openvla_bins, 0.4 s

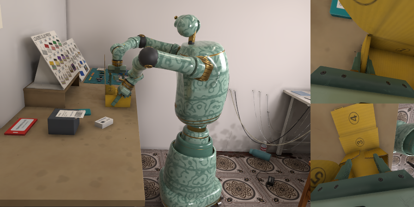R -248 -128 1642, -8 94 33, 98 1 20, 65. L -239 -2 1458, -63 76 16, -19 -34 92, 11. Base. Camera 528, 9 -94 -33

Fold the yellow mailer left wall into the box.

133 104 136 132 87 114 51 128 128 128 128 128 128 20 128 128 128
